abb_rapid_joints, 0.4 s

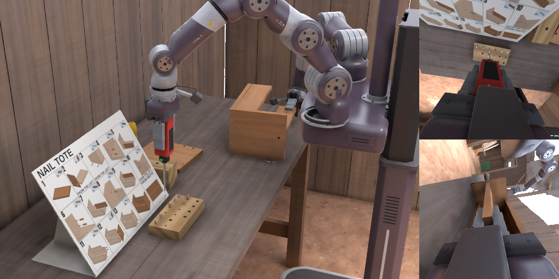R joints 56 80 26 60 -148 -102 -83, 271 -297 845, -5 100 0, 0 0 100, 20. L joints 33 32 8 89 1 49 -34, 441 431 1015, 2 1 -100, -1 -100 -1, 46. Torso joints 726. Base. Camera -168 1684 1663, 32 -85 -42, -93 -36 0
T_ROB_R: MoveAbsJ [56.1,79.6,26.4,60.1,-148.5,-101.7,-82.9], vmax, fine, tool0;
T_ROB_R: g_MoveTo 20.0;
T_ROB_L: MoveAbsJ [32.9,32.3,7.7,89.1,0.6,49.5,-34.1], vmax, fine, tool0;
T_ROB_L: g_MoveTo 46.1;
Set_torso [726.4];
Set_base [0.0,0.0,0.0];

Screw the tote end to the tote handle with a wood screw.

T_ROB_R: MoveAbsJ [55.8,79.5,26.5,60.3,-148.7,-101.6,-83.0], vmax, fine, tool0;
T_ROB_R: g_MoveTo 0.5;
T_ROB_L: MoveAbsJ [33.1,25.9,12.2,98.5,0.9,34.0,-36.9], vmax, fine, tool0;
T_ROB_L: g_MoveTo 36.1;
Set_base [0.1,0.0,0.0];
